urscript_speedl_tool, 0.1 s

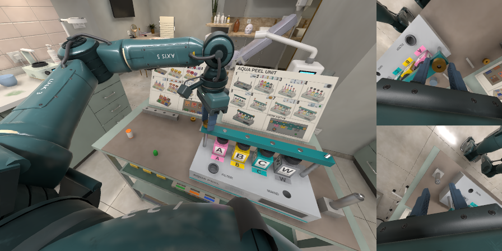R 443 253 89, 0 100 0, -88 0 -48, 43. L 64 275 309, 0 100 0, -27 0 96, 39. Base. Camera 478, 0 68 73, 100 0 0

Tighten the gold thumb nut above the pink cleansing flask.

speedl(in_tool([0.000, 0.000, 0.000, 0.00, 0.00, 0.00]), a=5) # right
rq_move(156) # right
speedl(in_tool([0.000, 0.000, 0.000, -0.01, -0.01, -2.14]), a=5) # left
rq_move(164) # left
set_base([0.000, 0.000, 0.00])
